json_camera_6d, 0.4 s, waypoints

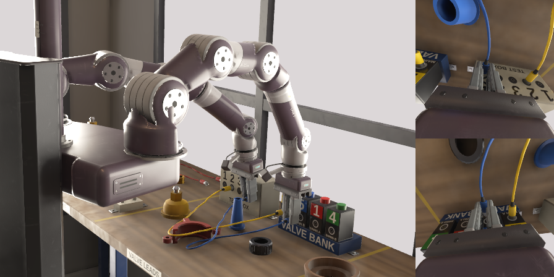R 225 216 1603, -2 97 24, -59 -20 78, 14. L 124 173 1763, 10 94 32, -60 -20 78, 14. Base. Camera 631, 3 -97 -23
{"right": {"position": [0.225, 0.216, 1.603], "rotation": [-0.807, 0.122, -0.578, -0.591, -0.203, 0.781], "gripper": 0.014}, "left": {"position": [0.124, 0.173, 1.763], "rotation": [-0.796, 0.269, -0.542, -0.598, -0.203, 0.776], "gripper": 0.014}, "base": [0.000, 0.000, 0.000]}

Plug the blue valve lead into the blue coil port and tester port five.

{"right": {"position": [0.227, 0.216, 1.606], "rotation": [-0.806, 0.112, -0.581, -0.591, -0.207, 0.780], "gripper": 0.000}, "left": {"position": [0.131, 0.171, 1.769], "rotation": [-0.793, 0.290, -0.536, -0.598, -0.202, 0.776], "gripper": 0.000}, "base": [0.000, 0.000, 0.000]}
